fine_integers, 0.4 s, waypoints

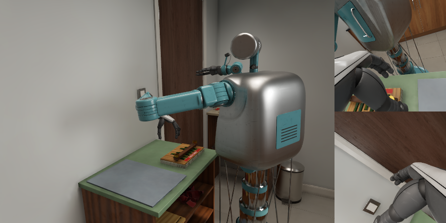R 463 -28 507, 37 93 -3, 90 -37 -23, 96, tips 15 -12 123, 21 106 124, 4 106 125. L 286 341 201, -17 10 -98, 52 85 0, 70, tips 15 -4 124, 24 -89 126, 6 -89 125. Base. Camera -719 957 615, 83 -51 -23, -53 -85 -4
46342,-2818,50688,-15764,-8175,-13046,9600,1502,-1202,12307,2122,10563,12425,404,10632,12533,28578,34137,20060,-7951,-28398,-826,6960,1458,-433,12430,2415,-8884,12574,634,-8903,12530,0,0,0

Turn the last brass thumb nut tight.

done
